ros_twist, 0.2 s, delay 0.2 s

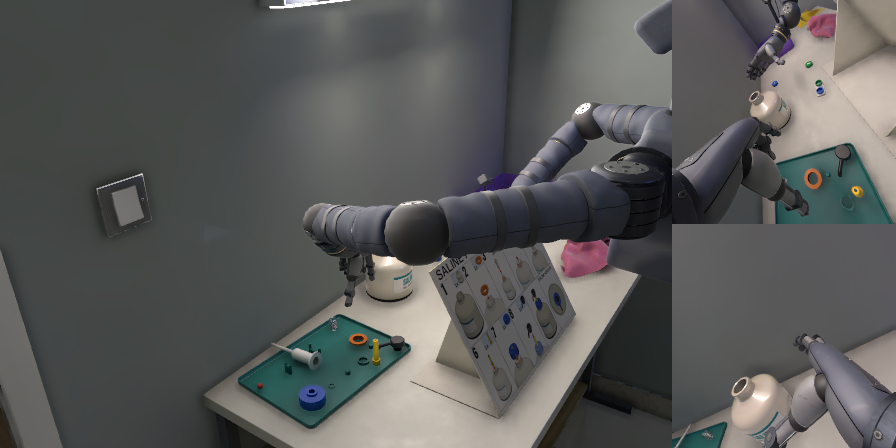R 615 -3 138, 31 87 -39, 94 -33 0, 96, tips 15 -37 106, 21 130 107, 4 130 108, -13 131 105, -30 123 86. L 545 314 141, -4 -1 -100, -28 96 0, 72, tips 15 12 123, 15 -105 124, 6 -44 74, -10 -40 66, -21 -39 60. Base. Camera -217 1121 775, 66 -64 -40, -71 -70 -6

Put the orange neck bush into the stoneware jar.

right_twist: {linear: {x: 0.000, y: 0.000, z: 0.000}, angular: {x: 0.00, y: 0.00, z: 0.00}}
right_gripper: {position: 0.096}
right_thumb: {thumb_x: 0.000, thumb_y: 0.000, thumb_z: 0.000}
right_index: {index_x: 0.000, index_y: 0.000, index_z: 0.000}
right_middle: {middle_x: 0.000, middle_y: 0.000, middle_z: 0.000}
right_ring: {ring_x: 0.000, ring_y: 0.000, ring_z: 0.000}
right_little: {little_x: 0.000, little_y: 0.000, little_z: 0.000}
left_twist: {linear: {x: 0.004, y: 0.010, z: -0.008}, angular: {x: 0.00, y: -0.06, z: -0.01}}
left_gripper: {position: 0.072}
left_thumb: {thumb_x: 0.000, thumb_y: 0.000, thumb_z: 0.000}
left_index: {index_x: 0.000, index_y: 0.000, index_z: 0.000}
left_middle: {middle_x: 0.000, middle_y: 0.000, middle_z: 0.000}
left_ring: {ring_x: 0.000, ring_y: 0.000, ring_z: 0.000}
left_little: {little_x: 0.000, little_y: 0.000, little_z: 0.000}
cmd_vel: {linear: {x: 0.000, y: 0.000}, angular: {z: 0.00}}
